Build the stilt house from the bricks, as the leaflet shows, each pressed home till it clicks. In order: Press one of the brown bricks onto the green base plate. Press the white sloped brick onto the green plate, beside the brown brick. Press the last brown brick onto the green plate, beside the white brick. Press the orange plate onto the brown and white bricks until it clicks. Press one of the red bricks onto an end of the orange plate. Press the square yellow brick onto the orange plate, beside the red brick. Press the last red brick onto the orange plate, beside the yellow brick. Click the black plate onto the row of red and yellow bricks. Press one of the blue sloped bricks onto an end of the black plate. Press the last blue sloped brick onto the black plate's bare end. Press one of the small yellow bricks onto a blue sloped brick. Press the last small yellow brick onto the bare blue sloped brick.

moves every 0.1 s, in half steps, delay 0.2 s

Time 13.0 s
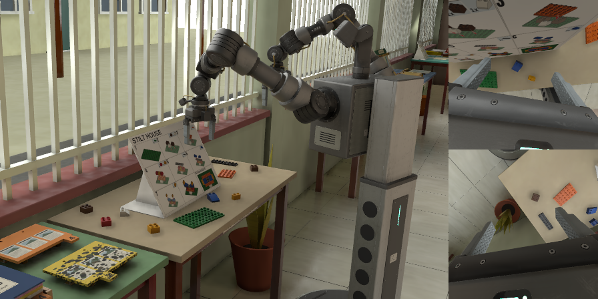C515 R560605836500600500426500433110e625511838 L483629756500600500574500567110e504535702

hold
R500496500 L500498500
R500490500e500490500 L500490500e500490500
R500480500e500480500 L500480500e500480500
R502472500e500470500 L502470500e500470500
R502462500e500462500 L502462500e500462500
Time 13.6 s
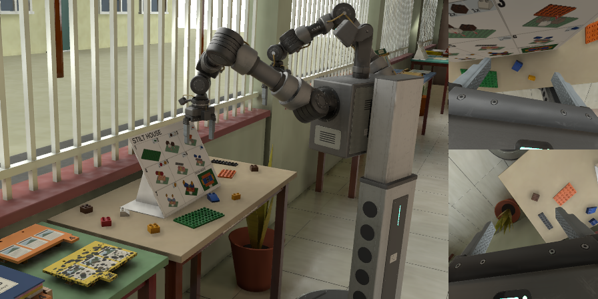C515 R560604836500600500426500433110e625510838 L483628756500600500574500567110e504535702

R502452500e502456500 L500452500e500456500
R500446500e504452498 L500446500e504452500
R500448500e504454498 L500448500e504452500
R500454500e500456500 L500454500e502454500
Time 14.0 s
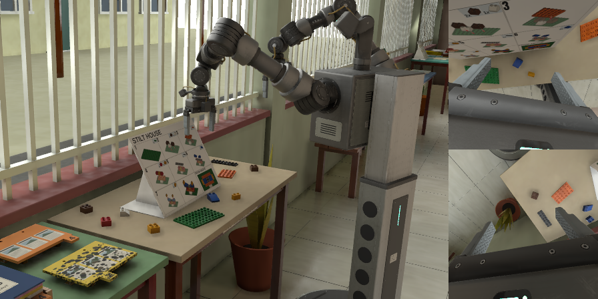C515 R560594836500600500426500433110e626500838 L483618756500600500574500567110e504525702

R500458500e500458500 L502458500e500458500
R500462500e498460500 L502460500e498460500
R500460500e500458500 L500458502e498458500
R500456500e500456500 L500456500e500456500
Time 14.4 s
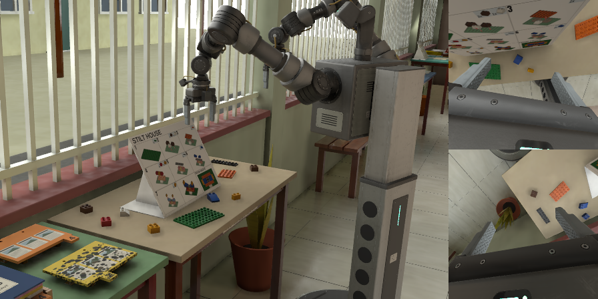C515 R560585836500600500426500433110e626493838 L483610756500600500574500567110e504518702

R502454500e502456500 L500454500e500456500
R502456500e500458500 L502456500e500458500
R500460500e500458500 L502460500e500458500
R500458500e500458500 L500458500e500458500
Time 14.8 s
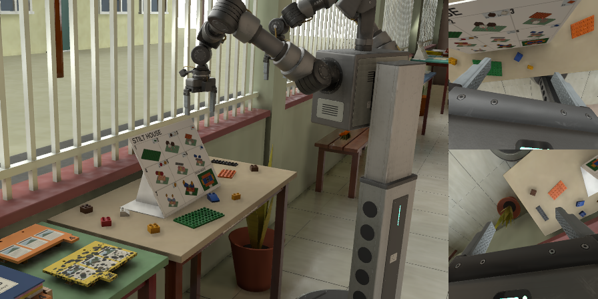C515 R560576836500600500426500433110e626484838 L483600756500600500574500567110e504509702

R500460500e500458502 L500458500e500458500
R500458500e500458500 L500456500e500458500
R500460500e500458500 L500458500e500458500
R502458500e500458500 L500460500e500460500
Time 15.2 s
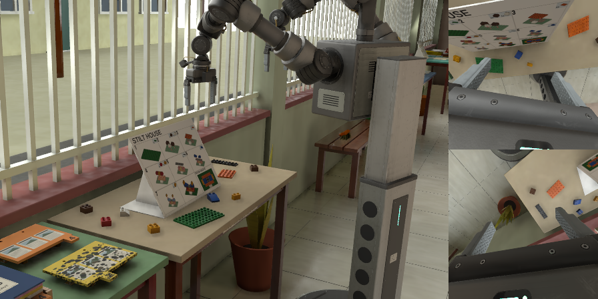C515 R560568836500600500426500433110e626476838 L483592756500600500574500567110e504500702

R502458500e500458502 L500458500e500458500
R500458502e500458502 L502458500e500458500
R500458502e500458500 L502458502e500458500
R500458500e500458500 L500458502e500458500
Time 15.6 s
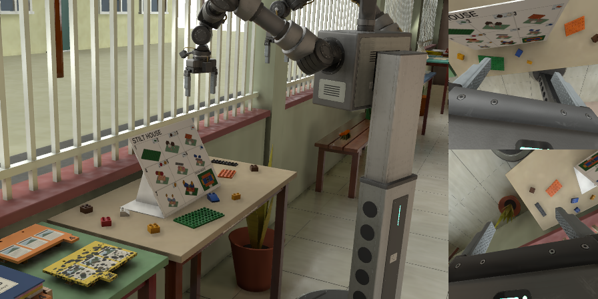C515 R560558836500600500426500433110e626465838 L483582756500600500574500567110e504489702

R502458500e500458500 L500458500e500458500
R500458500e500458500 L500458500e500458500
R500460500e500458500 L500460500e500460500
R500466500e496460502 L500466500e498462500
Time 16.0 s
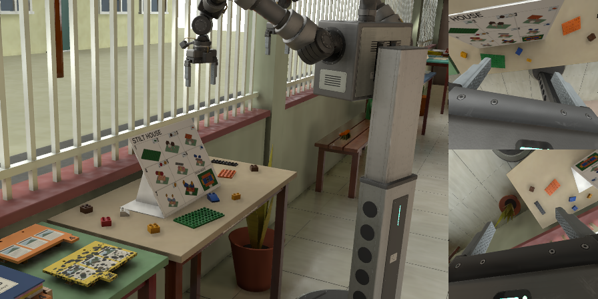C515 R560549836500600500426500433110e626456838 L483573756500600500574500567110e504480702

R500474500e496466504 L500474500e496468500
R500484500e496478502 L502484500e496480500
hold
L500498500
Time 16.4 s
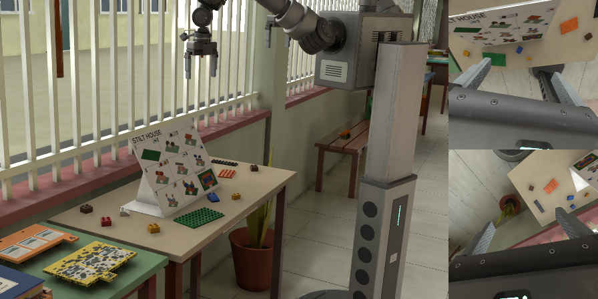C515 R560544836500600500426500433110e625450838 L483568756500600500574500567110e504474702

hold
hold
R502498500
B500500502
B500500506
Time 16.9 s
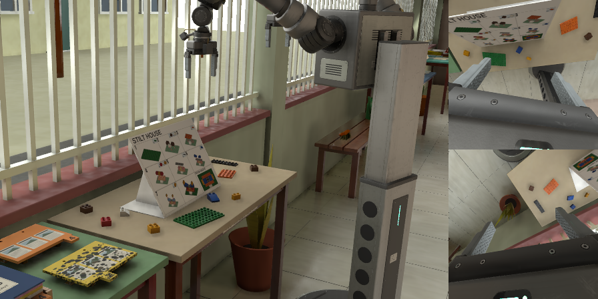C515 R560543836500600500426500433110e625449838 L483567756500600500574500567110e504474702

B500500512
B500500518
B500500524
L500500496 B500500529
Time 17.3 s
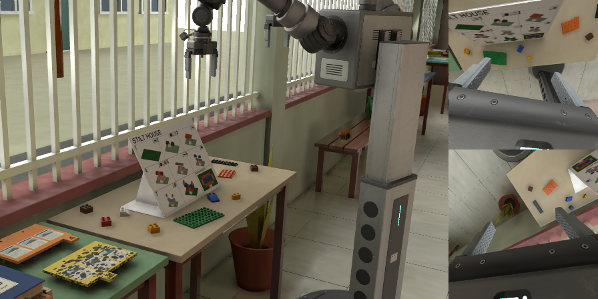C515 R558543834500600500428500431110e624449838 L483567753500600500573500569110e504474700

B500500534
B500500539
B500500544
R500498498 B500500549
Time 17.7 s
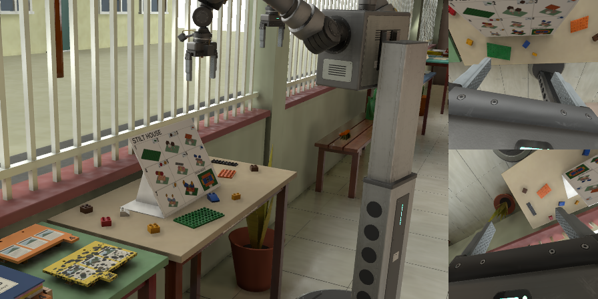C515 R551543826500600500434500425110e617449836 L484567738500600500566500575110e510474689

B500500554
B500500558
R500500498 B500500562
L502498499 B500500566
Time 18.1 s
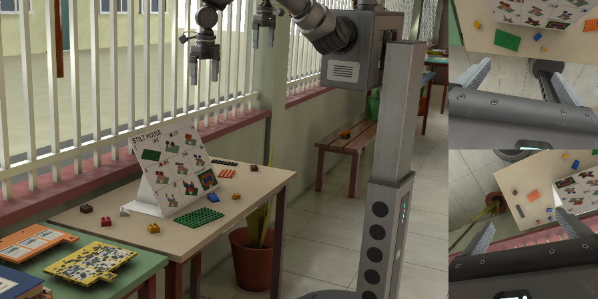C515 R540543809500600500448500414110e602449830 L489567711500600500552500585110e524474665

L502498499 B500500570
B500500573
B500500575
B500500578
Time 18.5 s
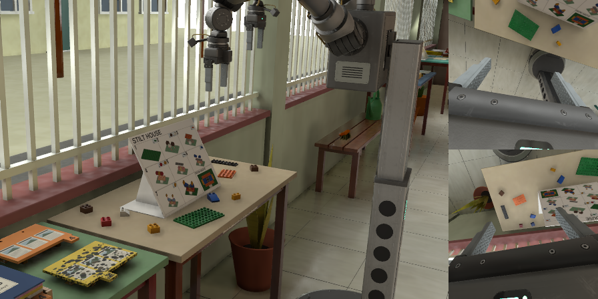C515 R531543787500600500467500406110e587449820 L502567680500600500533500594110e546474643

L503500499 B500500581
B500500582
B500500585
B500500585
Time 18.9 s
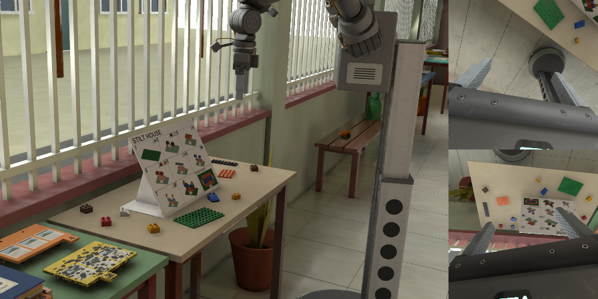C515 R527543763500600500488500401110e577449810 L521568653500600500513500599110e567474628

B500500586
B500500586
B500500588
B500500587
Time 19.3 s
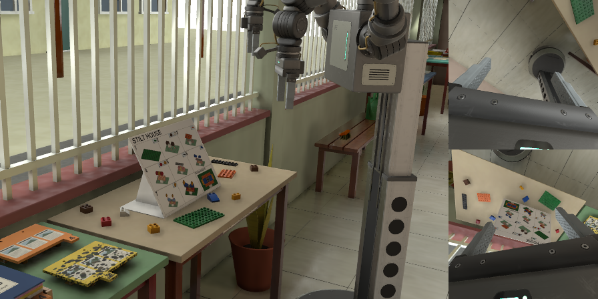C515 R530543730500600500517500401110e563449787 L555568622500600500484500599110e612474611

R502498499 B500500585
B500500586
B500500585
B500500582
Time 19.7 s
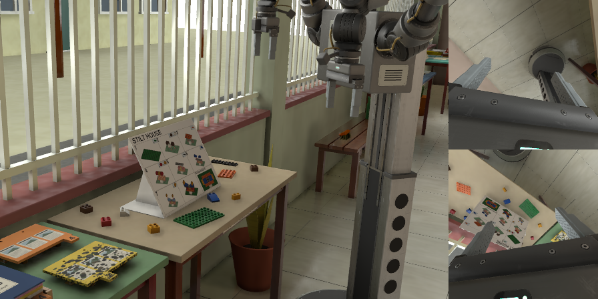C515 R538543706500600500538500408110e558449771 L587568606500600500462500593110e640474608

B500500579
B500500577
B500500574
R499500504 B500500572
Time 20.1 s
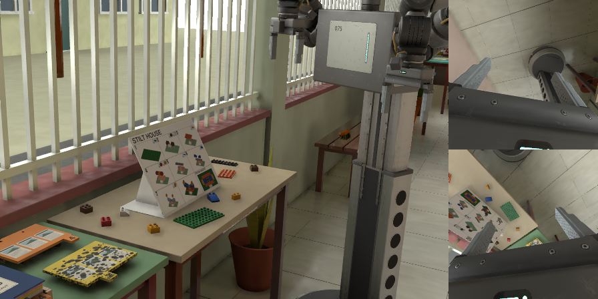C515 R553543682500600500560500420110e557449750 L625568598500600500441500581110e677474612

B500500568
B500500564
L498498500 B500500560
B500500556
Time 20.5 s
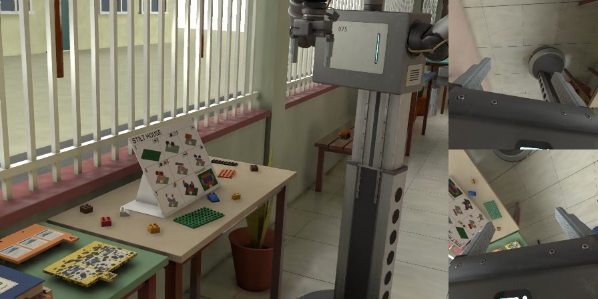C515 R571543666500600500575500434110e560449732 L659568598500600500425500566110e707474623

B500500551
L498500502 B500500546
R498500502 B500500541
B500500537
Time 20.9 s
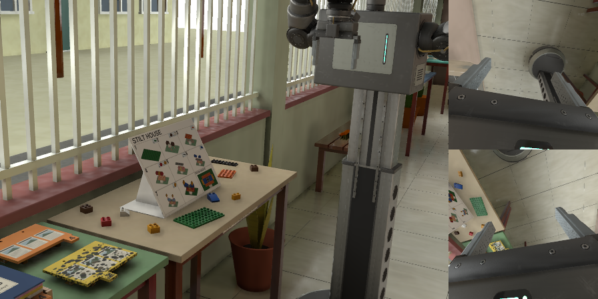C515 R588543654500600500586500449110e567449716 L687567603500600500414500552110e732474639

B500500532
B500500526
L497498501 B500500520
L496498501 B500500515
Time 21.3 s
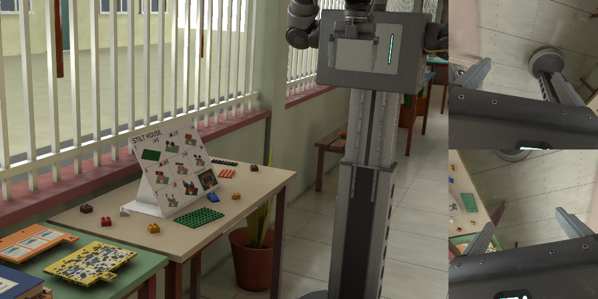C515 R597543650500600500590500457110e570449710 L700568608500600500410500544110e741474647

R496500500 B500500509
L496500499
B504500497
B512500488
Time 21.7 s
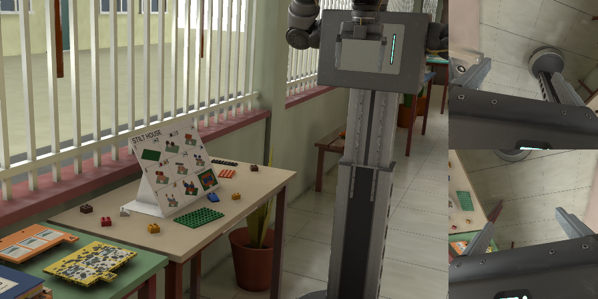C515 R601543648500600500592500460110e572449707 L705567611500600500408500540110e746474651

B522500479
B531499470
B539499463
R490504492 L490502491 B546498457
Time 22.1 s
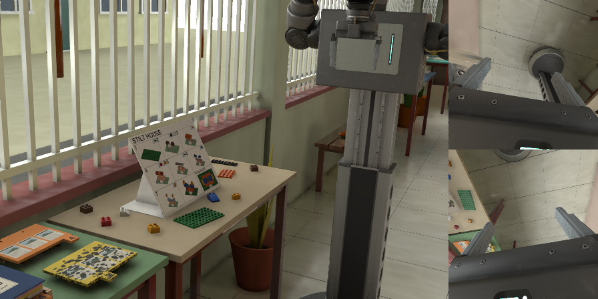C515 R595543646500600500590500457110e569449705 L697567603500600499410500544110e741474644

R492502498 B552498452
L496498501 B558497445
B562497442
L494500501 B566496438
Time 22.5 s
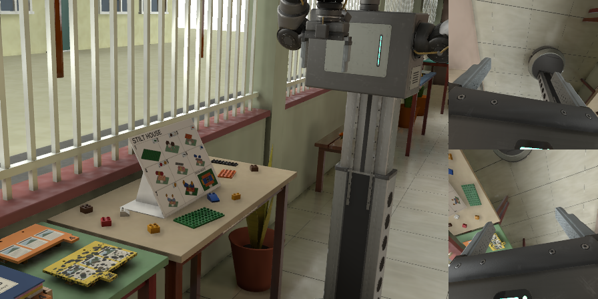C515 R570543634500600500583500445110e554449697 L666567577500600500417500556110e716473615

B569496436
B569496436
R496500504 B570496435
B568496436
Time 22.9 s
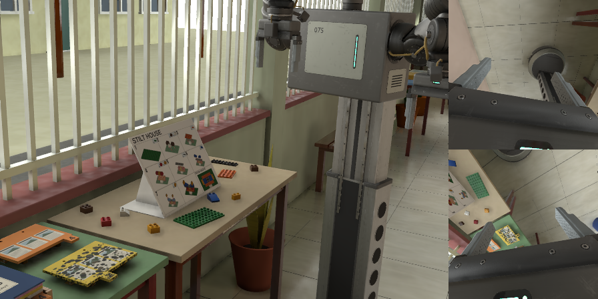C515 R529543623500600500570500428110e525449688 L611568548500600500431500572110e663473571

B565496439
B562496443
B558497447
B552497453
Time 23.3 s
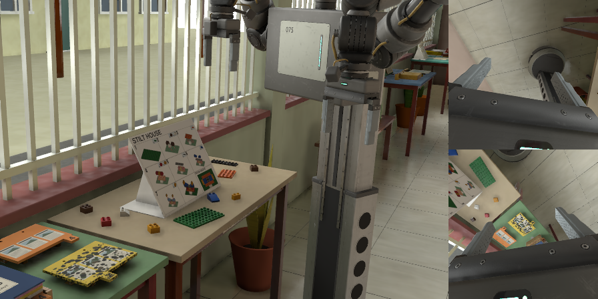C515 R492543622500600500555500416110e500449687 L558568532500600500446500584110e614473545

L504498501 B545498458
B538498465
R508496504 B531499473
B522499481
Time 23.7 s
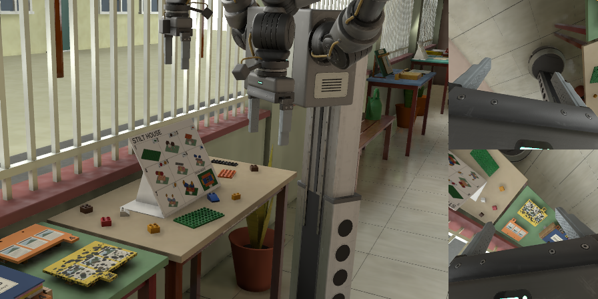C515 R466544624501600500543500410110e483449688 L519568527501600500457500590110e578473532

R509496501 L510498503 B513499489
R508498499
hold
hold
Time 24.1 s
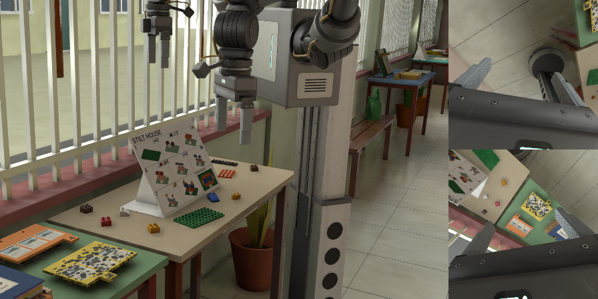C515 R458543626501600500540500408110e477449688 L508568526500600500461500592110e566473529

hold
hold
hold
hold
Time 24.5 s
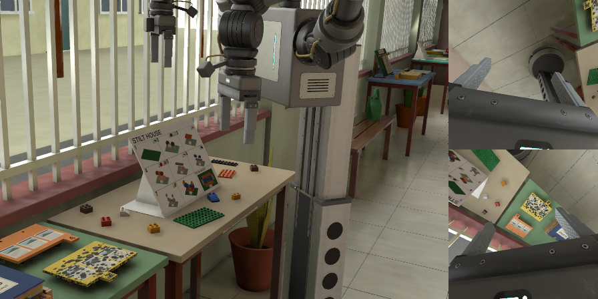C515 R459543626500600500540500408110e478449688 L510567527500600500461500592110e567474529

hold
L504498500
hold
R501500502500500500460
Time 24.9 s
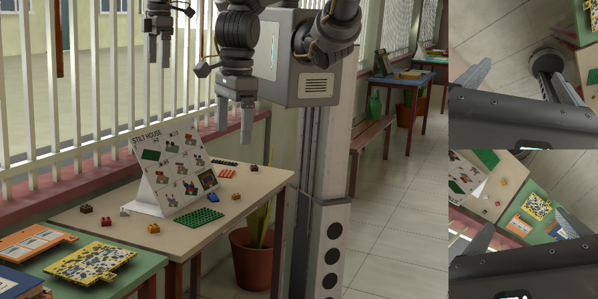C515 R459543626500600500540500408110e478449688 L509568527500600500461500592110e566474529

R492510507500506500460
R484524515500514500460
R475540523501524497461
R470552532501532497500
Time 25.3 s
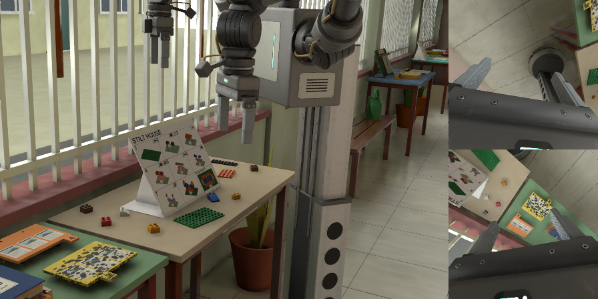C515 R458544627500600500537500407086e477449688 L509567527500600500461500592110e567474529

R465560536499538498500
R466562538499538498500
R466560538499538498500e435542522
R466560538501536497500e430550524
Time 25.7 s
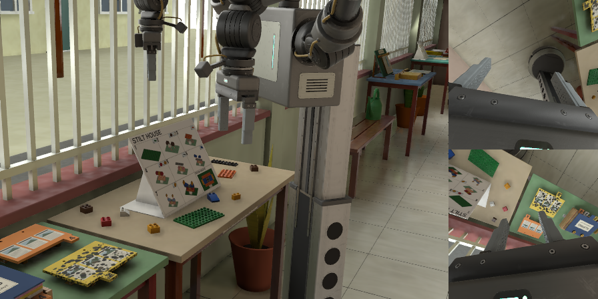C515 R452556633502600500514500401054e469454690 L509567527500600500461500592110e567474529

R465560536501536497500e426558530
R467560535499538498500e427562532
R467562535499538498500e434562533
R465560536499536498500e444558533
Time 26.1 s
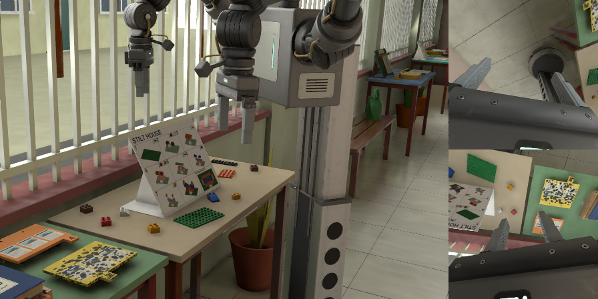C515 R445568640504600499487500401054e454464695 L509567527500600500461500592110e567474529

R465560536499536498500e447564534
R467560535499538498500e453560534
R467560535499538498500e460556533
R465560536499536498500e460562540
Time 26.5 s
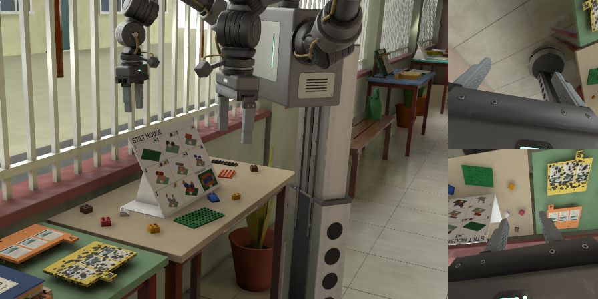C515 R436583649505600497458500409054e439480704 L509567527500600500461500592110e567474529

R465562536499538498500e461568542
R465560536497538499500
R465560536497538499500
R467560535497536499500
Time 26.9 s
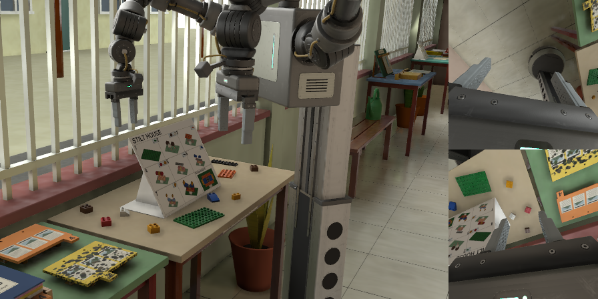C515 R429596656506600495435500424054e431493712 L509567527500600500461500592110e567474529

R467560535499536498500e477566539
R464560534500538500500e480568541
R465562536498538501500e485560538
R465560536498536501500
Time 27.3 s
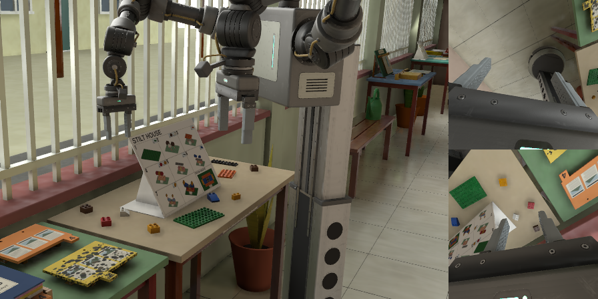C515 R423607662506600493419501441054e428502718 L509567527500600500461500592110e567473529

R465560536497538499500
R464560534497538499500
R464560534496538500500
R464560534496536501500
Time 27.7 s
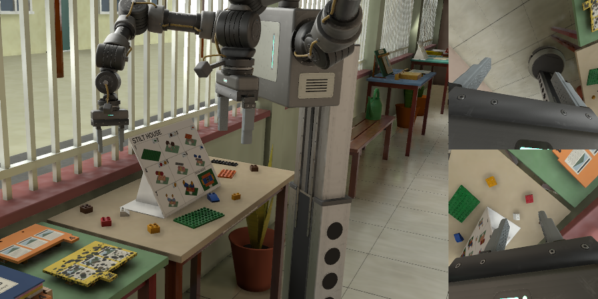C515 R414621671504599490405501469054e425517727 L509567527500600500461500592110e567474529

R465560536498538501500
R465560536498538501500
R465560536498538501500
R464560534496536501500
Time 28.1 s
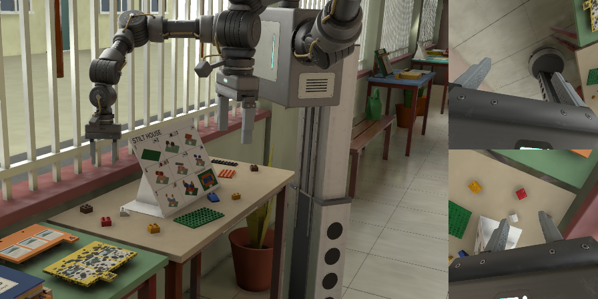C515 R408632677501599488400500493054e425525731 L509567527500600500461500592110e567474529

R462560535496536501500
R463560536498536501500
R465560536498538501500
R464560534496538501500
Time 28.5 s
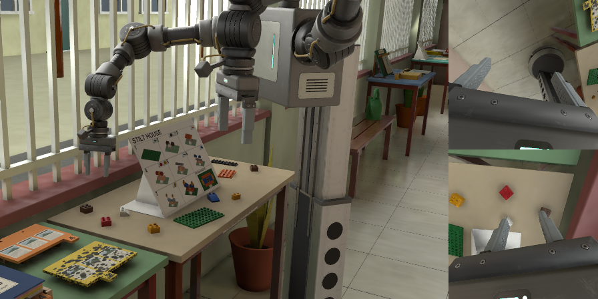C515 R400645684497599486402500519054e426535735 L509567527500600500461500592110e567474529

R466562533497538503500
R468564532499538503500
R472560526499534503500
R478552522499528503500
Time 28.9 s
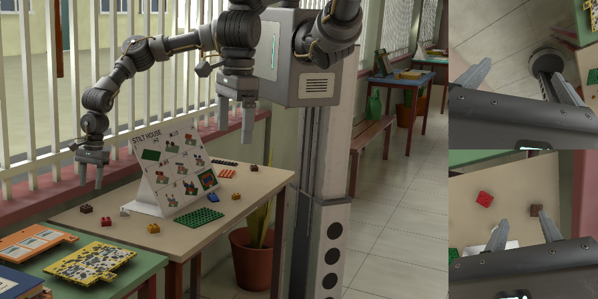C515 R393658692493599486411500545054e428546737 L509567527500600500461500592110e567474529

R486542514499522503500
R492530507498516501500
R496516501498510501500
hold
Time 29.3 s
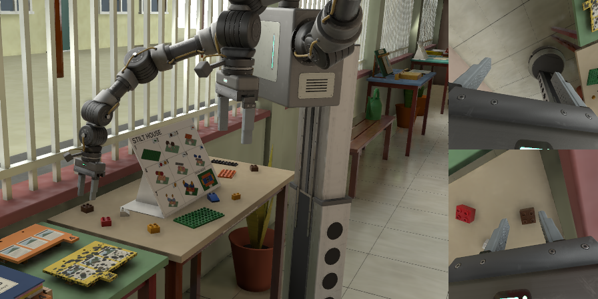C515 R388669696489599487422500563054e431558734 L509567527500600500461500592110e567474529

hold
R507500523
R512500547
R517502564500502500500
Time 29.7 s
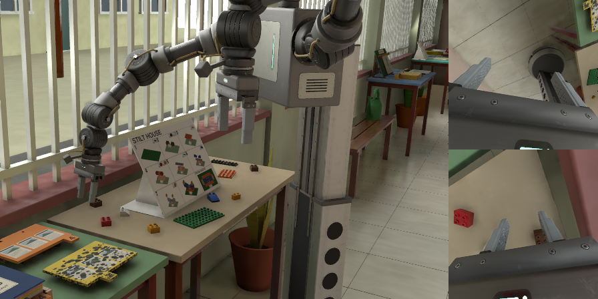C515 R388670696489598486423500564054e432558734 L509567527500600500461500592110e567474529

R518502566
R516500556
R510500537
R507500517
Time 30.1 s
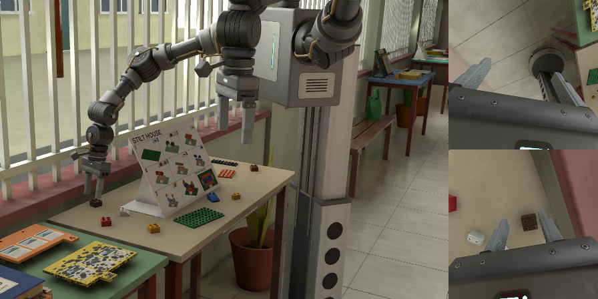C515 R392670709488598487424500565054e432557745 L509567527500600500461500592110e567474529

R502500506
hold
hold
hold
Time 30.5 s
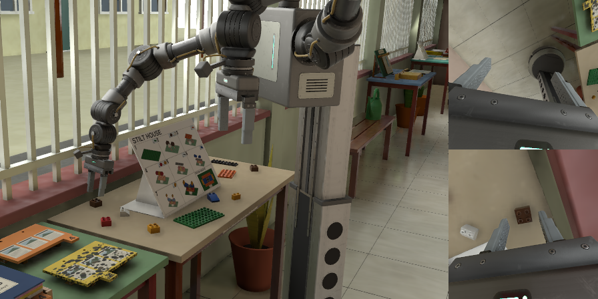C515 R393670712489598487424500565054e433556750 L509567527500600500461500592110e567474529

R501514502500502500500
R503528501
R502536499
R499534498
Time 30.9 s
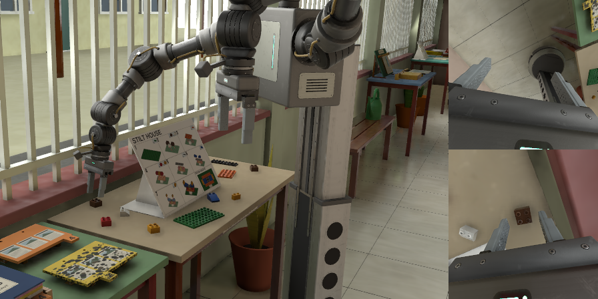C515 R393672712489598487424500565054e433556749 L509567527500600500461500592110e567474529

R500528500
R501516502
R501506502
hold
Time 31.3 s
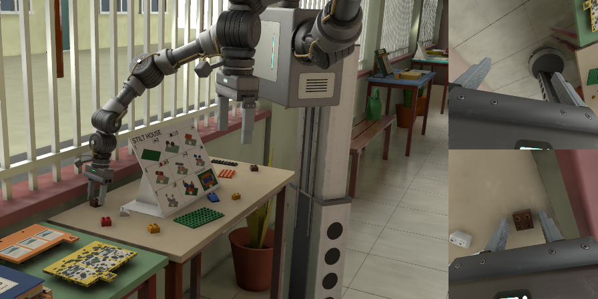C515 R393679712489598487424500565054e435563745 L509567527500600500461500592110e567474529

hold
R500500500500500500460
R500500500500500500460
R500500500500500500460
R500500500500500500460
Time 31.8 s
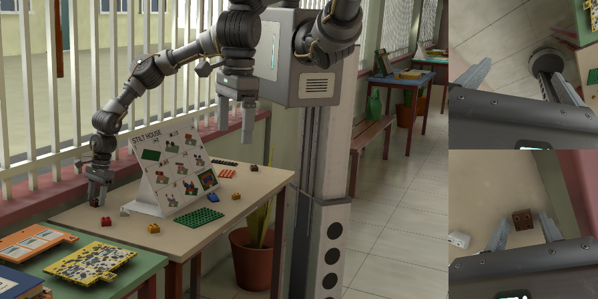C515 R393679712489598487424500565052e435563745 L509567527500600500461500592110e567474529

R500500500500500500469
hold
hold
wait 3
R501474497
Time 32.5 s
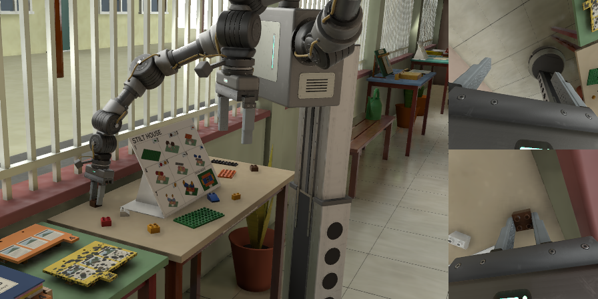C515 R393679712489598487424500565030e435563745 L509567527500600500461500592110e567474529

R501450491e483454517
R502432462
R510432434
R515446408
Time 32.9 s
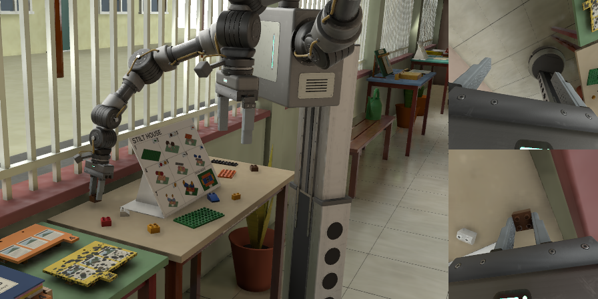C515 R393672711488598487424500566030e433558747 L509567527500600500461500592110e567474529

R518464396
R528478392
R541484399
R560490409
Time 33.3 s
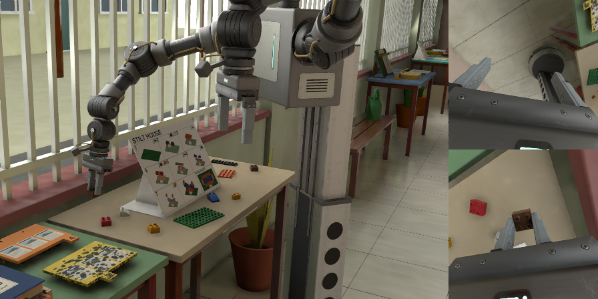C515 R396662691489598487424500565030e430552740 L509567527500600500461500592110e567474529

R575494423
R588498435
R596498444
R603502456
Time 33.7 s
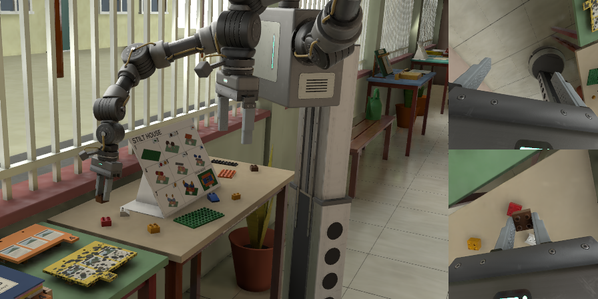C515 R409660673488598487425500566030e429552730 L509567527500600500461500592110e567474529

R607504466e508518471
R610508484e508518477
R611508496
R609512514
